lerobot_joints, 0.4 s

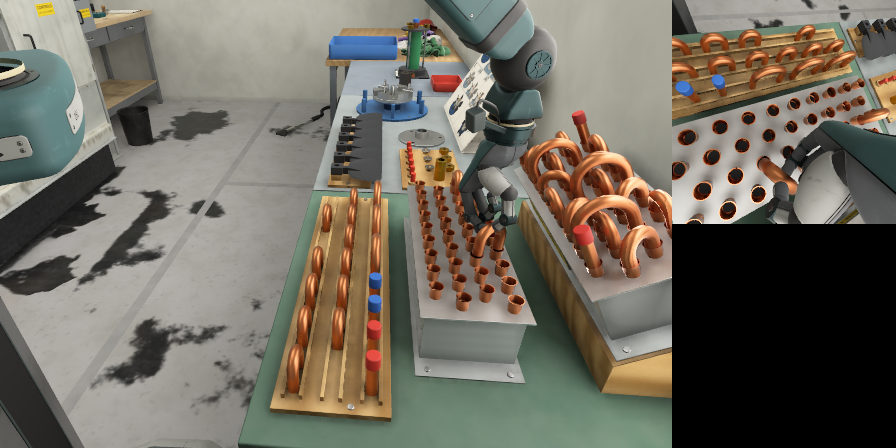R joints 18 67 63 50 -103, 633 -228 122, -5 -60 -80, 7 80 -60, 2, tips 18 34 106, 18 57 108, 6 45 63. Torso joints 847. Base. Camera 194 -584 468, 39 75 -53, 89 -46 -1
{"j1.pos": 18.4, "j2.pos": 67.5, "j3.pos": 62.7, "j4.pos": 49.8, "j5.pos": -103.2, "grip.pos": 2, "thumb_x.pos": 17.5, "thumb_y.pos": 34.4, "thumb_z.pos": 105.7, "index_x.pos": 18.4, "index_y.pos": 57.4, "index_z.pos": 107.9, "middle_x.pos": 6.5, "middle_y.pos": 44.5, "middle_z.pos": 63.1, "t1.pos": 846.6, "forward.pos": 0.0, "left.pos": 0.0, "turn_left.pos": 0.0}

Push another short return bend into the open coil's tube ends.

{"j1.pos": 18.4, "j2.pos": 68.3, "j3.pos": 62.3, "j4.pos": 49.4, "j5.pos": -103.2, "grip.pos": 0, "thumb_x.pos": 20.5, "thumb_y.pos": 52.4, "thumb_z.pos": 95.6, "index_x.pos": 22.4, "index_y.pos": 39.3, "index_z.pos": 94.7, "middle_x.pos": 6.5, "middle_y.pos": 44.6, "middle_z.pos": 63.0, "t1.pos": 846.4, "forward.pos": -0.2, "left.pos": 0.0, "turn_left.pos": 0.0}
